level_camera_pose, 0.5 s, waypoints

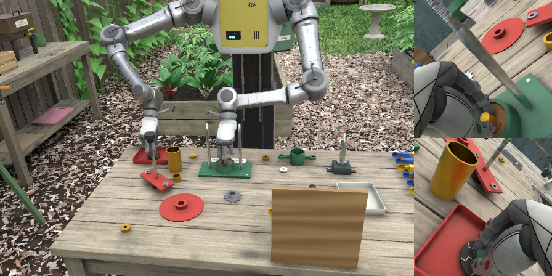R -278 728 1365, -3 100 2, -17 2 -99, 9, tips 16 38 134, 25 63 135, 7 63 135, -11 47 60. L 19 700 1221, 4 100 -1, 18 0 98, 9, tips 16 -36 134, 26 -61 135, 7 -61 135, -11 -47 60. Base. Camera 754, -3 44 90, 100 7 0
R430682591497600502483502401009t500500500i500500500m500500500r500500500 L505675555504600499518500598009t500500500i500500500m500500500r500500500 B500500500

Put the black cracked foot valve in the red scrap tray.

R431680591497600502483501401012t500499500m500501500 L505676555504600499518500598000t494481493i498510496m499509495
